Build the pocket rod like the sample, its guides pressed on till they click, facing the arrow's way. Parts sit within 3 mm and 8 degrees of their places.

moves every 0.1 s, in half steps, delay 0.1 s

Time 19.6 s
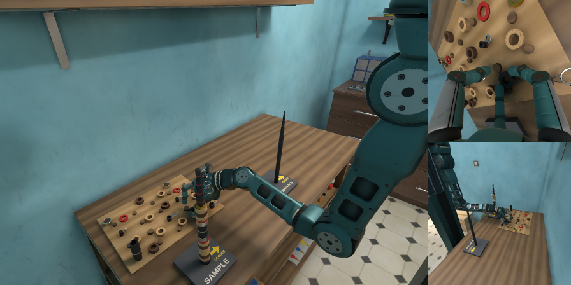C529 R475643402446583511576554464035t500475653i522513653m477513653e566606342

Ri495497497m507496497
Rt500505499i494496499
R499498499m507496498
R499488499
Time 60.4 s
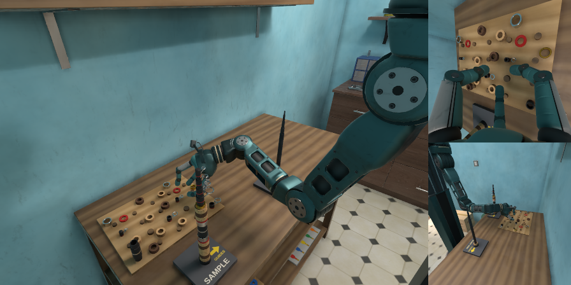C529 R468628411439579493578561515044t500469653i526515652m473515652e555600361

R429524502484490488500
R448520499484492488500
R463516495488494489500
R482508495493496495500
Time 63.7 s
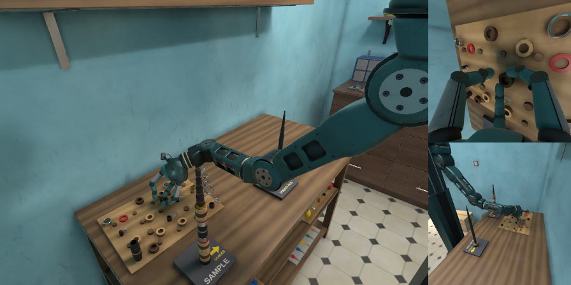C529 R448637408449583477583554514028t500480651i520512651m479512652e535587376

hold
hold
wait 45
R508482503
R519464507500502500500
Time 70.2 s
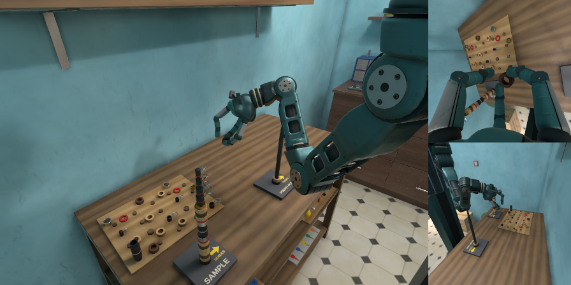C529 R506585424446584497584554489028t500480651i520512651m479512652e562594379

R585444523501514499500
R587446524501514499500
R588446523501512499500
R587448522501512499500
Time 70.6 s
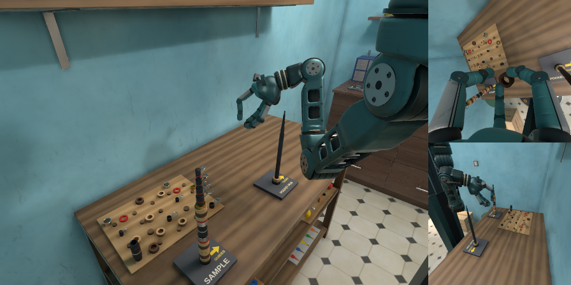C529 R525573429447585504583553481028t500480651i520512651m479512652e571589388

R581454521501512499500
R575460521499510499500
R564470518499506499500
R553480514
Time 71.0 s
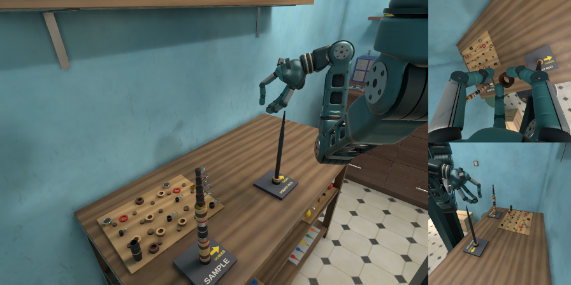C529 R545562435448585509581553473028t500480651i520512651m479512652e585580396

R538492512501502499500
R528500510
R518512505
R511522503
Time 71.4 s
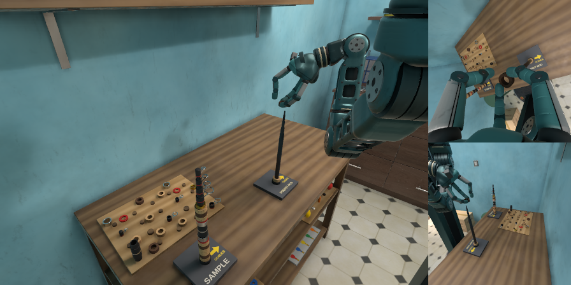C529 R553560437448585510581552473028t500480651i520512651m479512652e589579396

R506538500
R503550500
R500562500
R499566499
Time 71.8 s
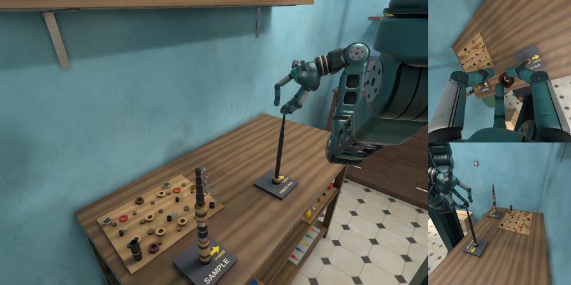C529 R554570437448585510581552473028t500480651i520512651m479512652e588585390

R499562499
R500554500
R500544500
R500536500
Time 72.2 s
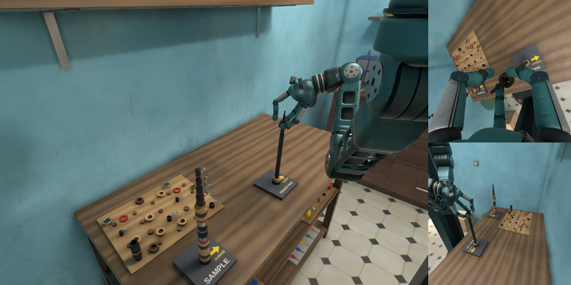C529 R554583437448585510581552473028t500480651i520512651m479512652e586591383

R500532500496500501500
R500530503491500502500
R500538503491500502500
R500546500493500501500
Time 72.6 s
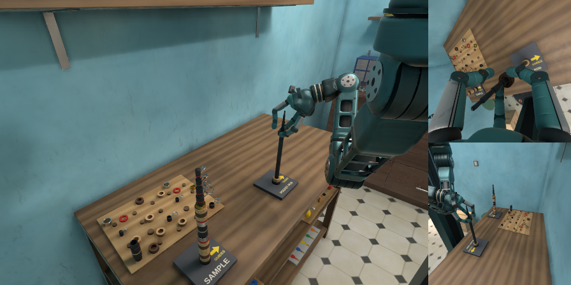C529 R554589437448585507580552471028t500480651i520512651m479512652e585592380

R500552500494500500500
R500554500496500501500
R500554500
R500554500497502500500
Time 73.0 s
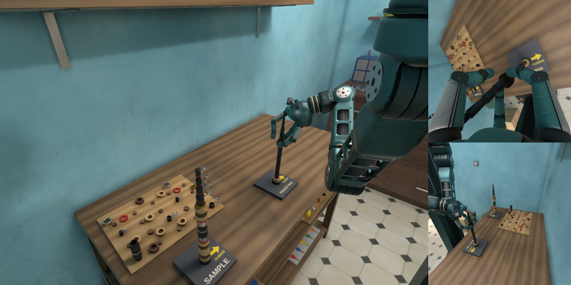C529 R554601438447584503580552469028t500480651i520512651m479512652e583596375

R500554500497502500500
R500554500497500500500
R500554500497500500500
R500558500497500500500
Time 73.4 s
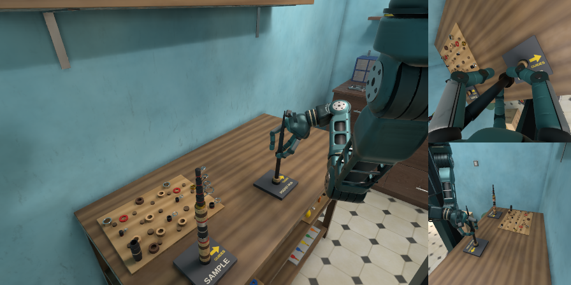C529 R554612438446584502580551468028t500480651i520512651m479512652e582597372

R500568500
R500572500
R500566500
R500556500
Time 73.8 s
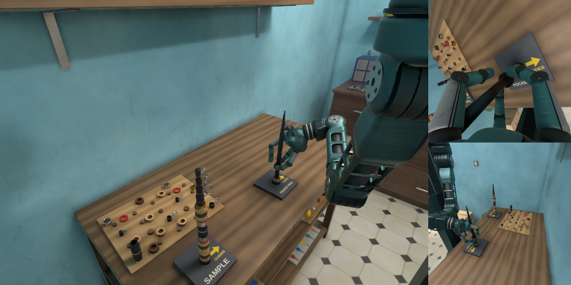C529 R554628438446584500580551467028t500480651i520512651m479512652e581599369

R500540500
R499526499
R500514500
hold
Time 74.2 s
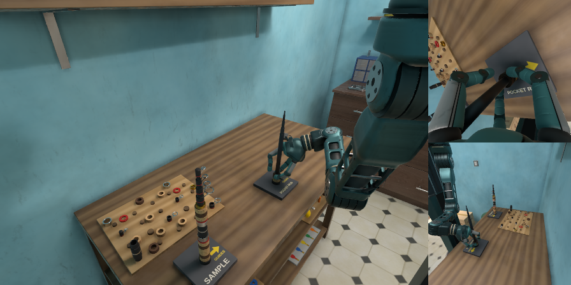C529 R554635438446584501580551467028t500480651i520512651m479512652e581599368

hold
hold
hold
hold
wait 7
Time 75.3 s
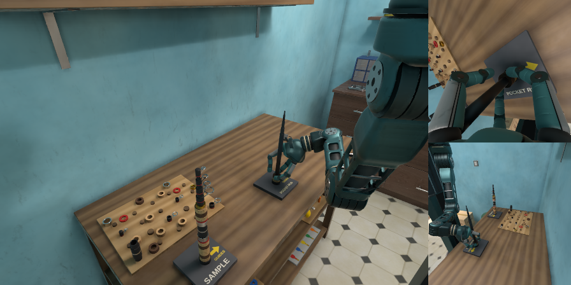C529 R554636438447585501580551467028t500480651i520511651m479512652e581599368

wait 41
Ri496498499m504498498
R500498500t500497501i499500500m501499499
Rt500492501i504502501m497502500
R500496500t500491501i506503501m495503501
R503488500t500493501i506503501m495503501
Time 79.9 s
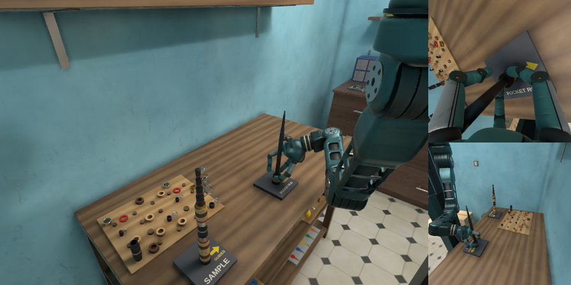C529 R554635438447585501580551467037t500473652i523513652m477514652e581599368

R507476502m497502501
R515462505
R522450507
R526444508
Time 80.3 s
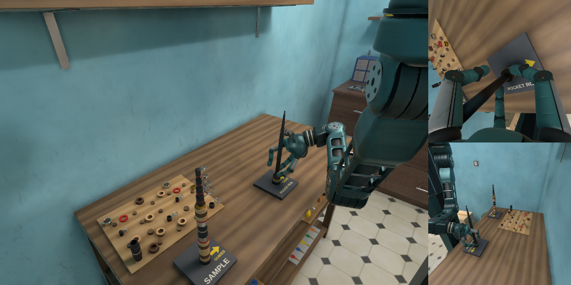C529 R557629438447585501580551467044t500470652i526515652m474515653e582599369

R528440510
R528440510
R526438511503500500500
R523438517510502496500
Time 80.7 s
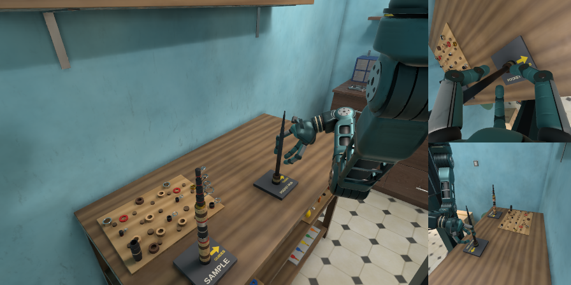C529 R563616441447585501580551467044t500470652i526515652m474515653e586596374

R520436525522502491500
R508428533530502489500
R496420541534500490500
R483416544536498492500
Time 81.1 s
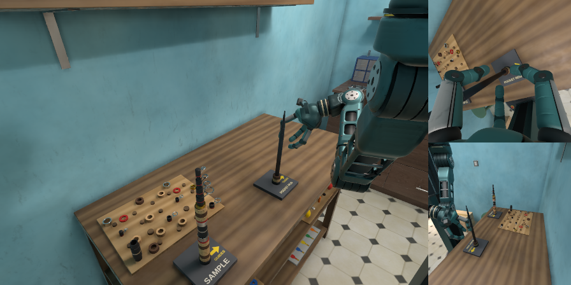C529 R566601447452586517582551475044t500470652i526515652m474515653e588593378

R474416545536496492500
R462416545533496495500
R451416544533494497500
R443420541530492500500
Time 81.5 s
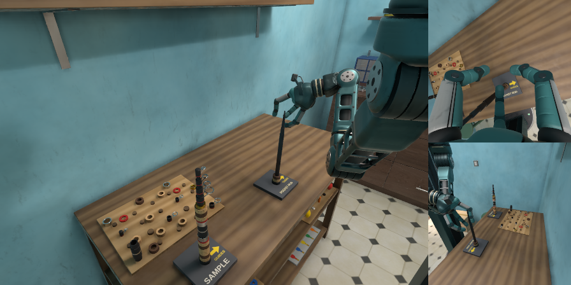C529 R560583458456581537585551490044t500470652i526515652m474515653e587589385

R436424539525490501500
R427430533521488503500
R419438527520488504500
R413450517517488504500
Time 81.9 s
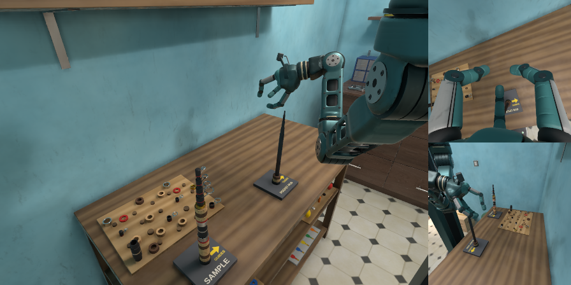C529 R545566466452573548585552507044t500470652i526515652m474515653e582582394

R408464505512486505500
R408484491508486506500
R411500478505486506500
R416520463505486506500
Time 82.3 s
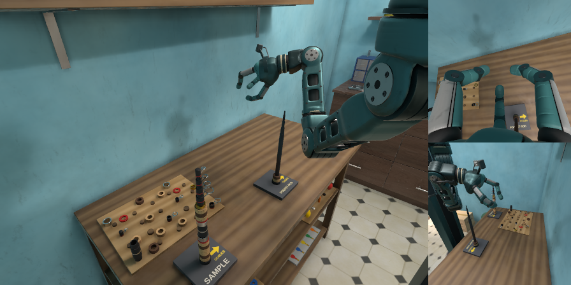C529 R525560466444567548582554520044t500470652i526515652m474515653e573580398

R419536449503488506500
R428550441500490506500
R437558436497490506500
R445564433494490505500
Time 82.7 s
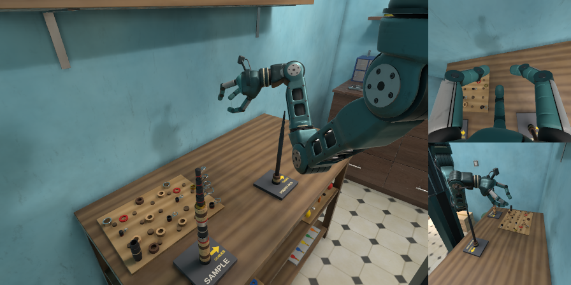C529 R508569455438565544578557527044t500470652i526515652m474515653e565587390

R453568432491490502500
R457570431487490501500
R460572431485490498500
R463574431483488496500
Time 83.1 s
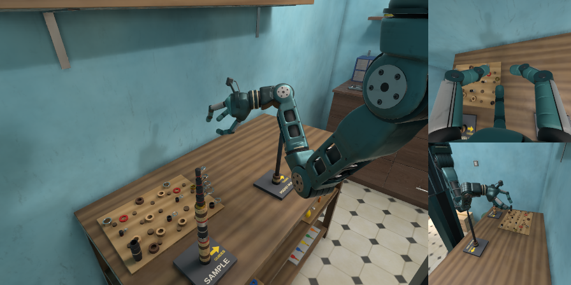C529 R497584440434567534575560528044t500470652i526515652m474515653e562595376

R464574433482486495500
R467574433479486495500
R468574432478486493500
R468574432478484490500
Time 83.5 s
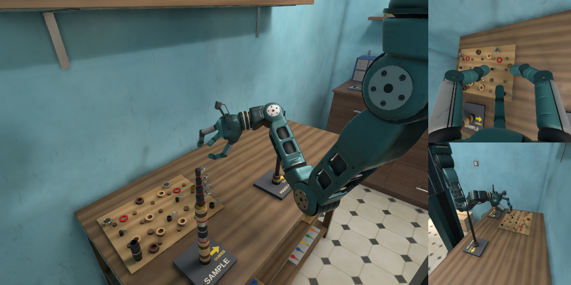C529 R490600424434573518575561527044t500470652i526515652m474515653e561600366

R468574432478484490500
R467574433477484489500
R465574432477482489500
R464570433478482488500
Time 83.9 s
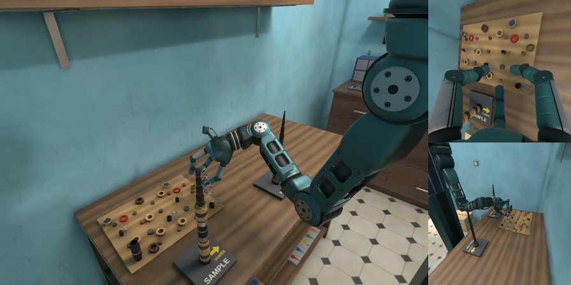C529 R481619407440580494577559526044t500470652i526515652m474515653e560602359

R464566439478482488500
R463556447478484488500
R466546456482486489500
R471534467486488491500
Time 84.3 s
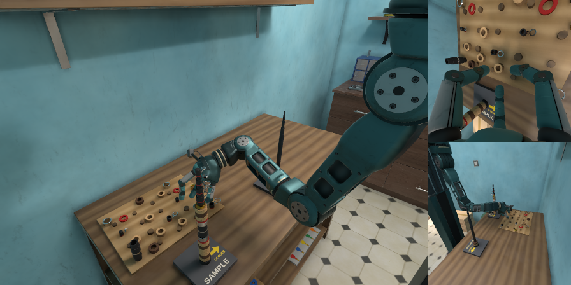C529 R474631394450583475579556526044t500470652i526515652m474515653e555601360

R474522477490490492500
R486510488
R496502496499498499500
hold
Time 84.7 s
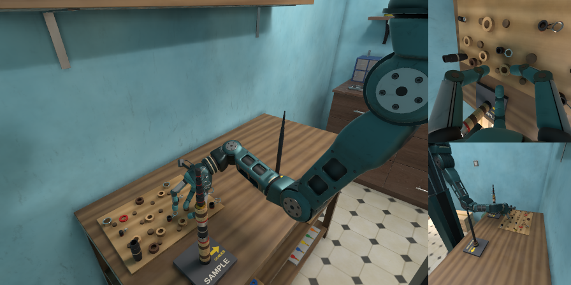C529 R471635391454583469579554528044t500470652i526515652m474515653e552600362

hold
hold
R493514495t500502500i498499500m502499500
R486526491t500505499i494496498m507496498
R482530489t500502500i498499500m502499500
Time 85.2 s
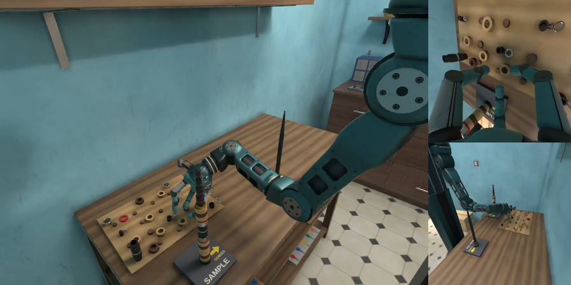C529 R470636390454583469579554528042t500471652i526515652m474515653e551599361

R482528489500502500500t500506498i493496497m508496497
R486524491t500499501i501501501m498501501
R490518492
Rt500497501
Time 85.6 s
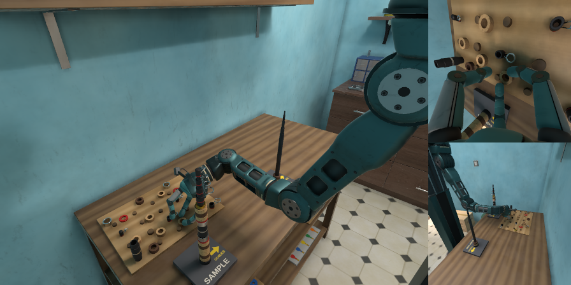C529 R466642388454583469580554527031t500475651i521512651m480512651e550599361

R500502500
R500500500
hold
Rt500503500i498499500m503499500
R500502500t500505500i496498500m504497500
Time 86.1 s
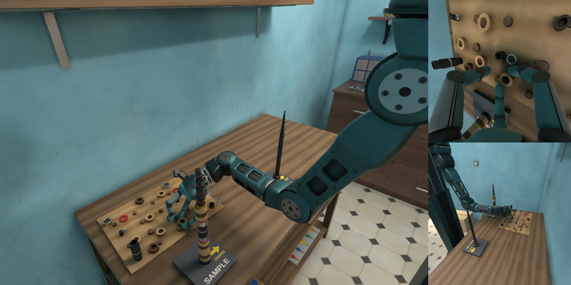C529 R466643388454583469580554527038t500472652i523514652m476514653e550599361

R500504500
R500506500t500505500i496498500m505497500
R500506500t500505500i501501500m500500499
Rt500502499i497498499m504497498
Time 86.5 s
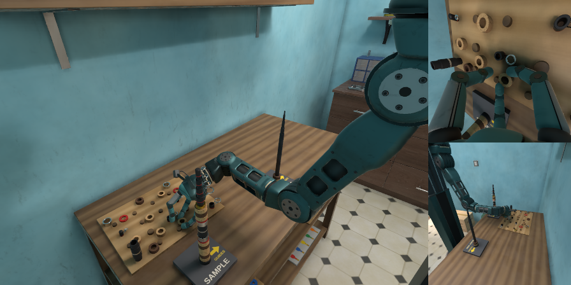C529 R466643388454583469580554527030t500479652i520512652m479512653e550599361

Rt500503498i494497498m508495496
R501498499
R501488499
R500478500i494497498
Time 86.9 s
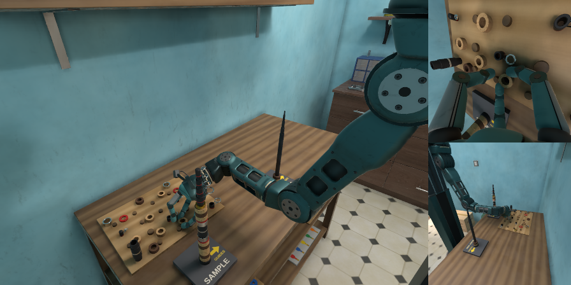C529 R466643388454583469580554527026t500482651i520511652m480512652e550599361

R500472500
R500474500
R500478500
R499486499
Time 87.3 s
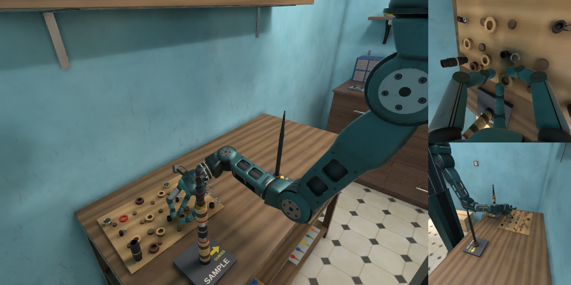C529 R466638388454583469580554527026t500482650i520512652m480512652e550599361

hold
R500500500
hold
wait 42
R501496501
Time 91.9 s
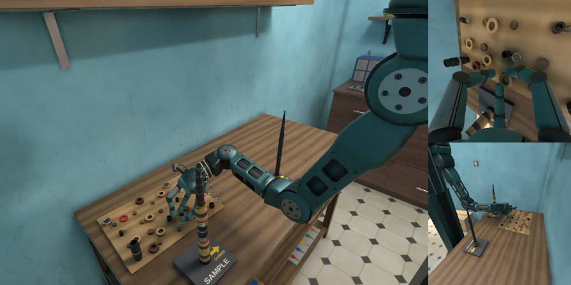C529 R466636388454583469580554527026t500482650i520512652m480512652e550599361

R507482507
R515466514
R524452524500502500500
R532444533500506500500
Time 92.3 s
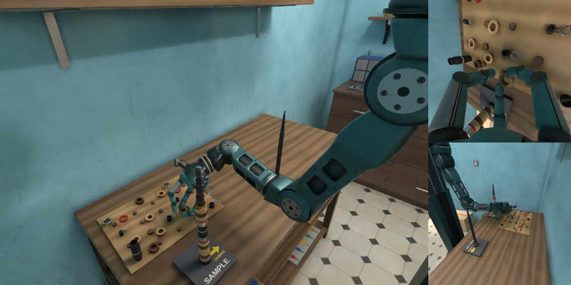C529 R469630391454583469580554526026t500482650i520512652m480512652e551599362

R542436543503512500500
R548432551503516500500
R554430554503516500500
R557430554503518500500
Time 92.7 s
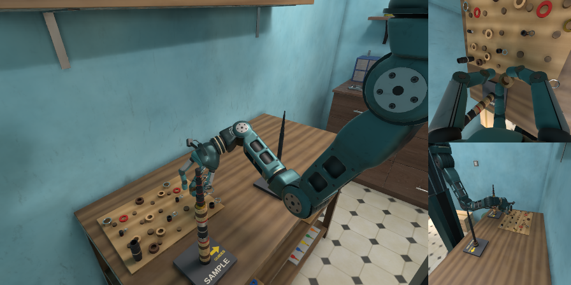C529 R478617400451583475582554520026t500482650i520512652m480512652e554599364

R561432553503520500500
R564434550503518500500
R567434550504518499500
R567434550504518499500
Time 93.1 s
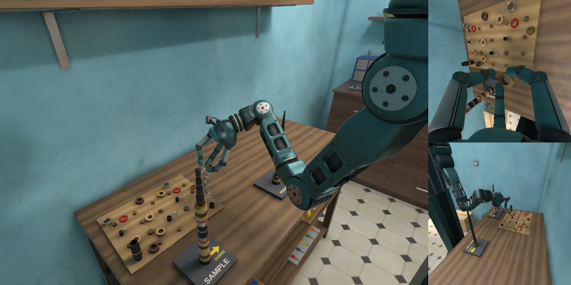C529 R491602411448584485584554510026t500482650i520512652m480512652e557598369

R568436546503518500500
R571436543503520500500
R574438541504520499500
R576438539504518499500
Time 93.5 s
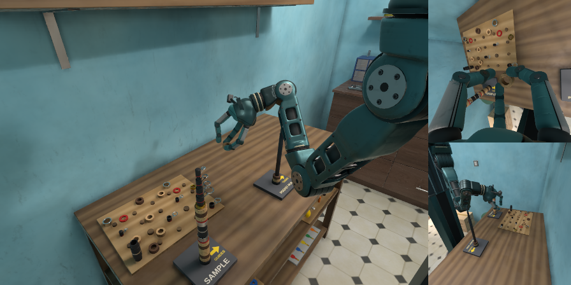C529 R507588422446584495584554499026t500482650i520512652m480512652e562595377

R576438537503518497500
R577440535503518497500
R580442533504520499500
R583442530504520499500
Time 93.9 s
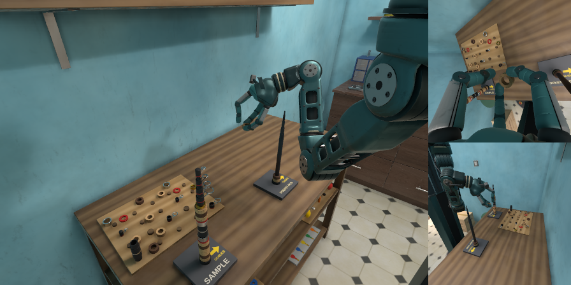C529 R524575430447585505584553488026t500482650i520512652m480512652e569590386

R584446524503518497500
R581450521501516499500
R574460517501512499500
R565470512501508499500
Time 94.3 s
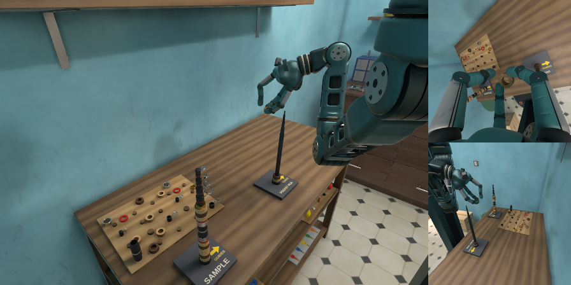C529 R542563435449585514582553478026t500482650i520512652m480512652e580583393

R552482507
R539492505
R527504503500502500500
R517514501
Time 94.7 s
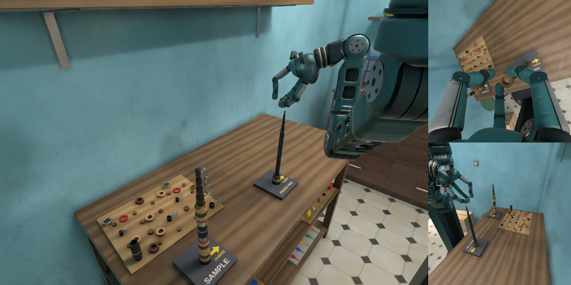C529 R553560437449585516582553476026t500482650i520512652m480512652e588580396

R508528500
R503542500
R500556500
R499564499
